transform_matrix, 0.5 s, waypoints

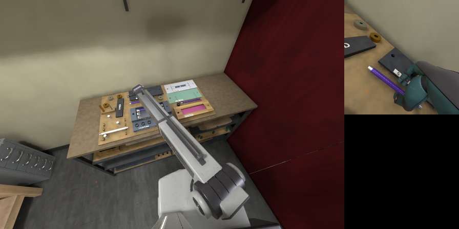R 820 395 875, -1 0 -100, 97 22 -1, 25, tips 15 28 122, 24 68 123, 6 67 123, -9 31 78, -18 32 70. Base. Camera 28 165 1658, 60 -6 -80, -9 -100 0
matrix: -0.223 0.975 -0.013 0.820 0.975 0.223 -0.002 0.395 0.001 -0.013 -1.000 0.875; gripper: 0.025; thumb: 0.015 0.028 0.122; index: 0.024 0.068 0.123; middle: 0.006 0.067 0.123; ring: -0.009 0.031 0.078; little: -0.018 0.032 0.070
base: 0.000 0.000 0.000

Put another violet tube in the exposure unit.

matrix: -0.215 0.977 -0.003 0.824 0.977 0.215 -0.004 0.395 -0.003 -0.004 -1.000 0.856; index: 0.024 0.067 0.123; little: -0.018 0.033 0.070
